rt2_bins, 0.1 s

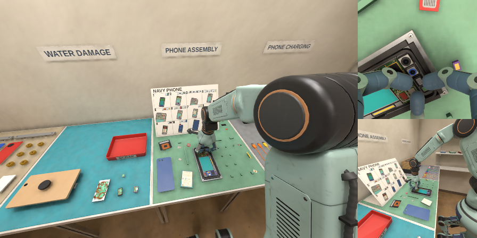R 440 -6 16, 0 0 -100, 50 -87 0, 15, tips 0 -15 132, 14 8 132, -14 8 132. Base. Camera 64 196 576, 76 -12 -64, -16 -99 0

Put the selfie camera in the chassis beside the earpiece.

0 128 128 131 128 128 128 227 128 128 128 128 128 128 128 128 128 128 128 128
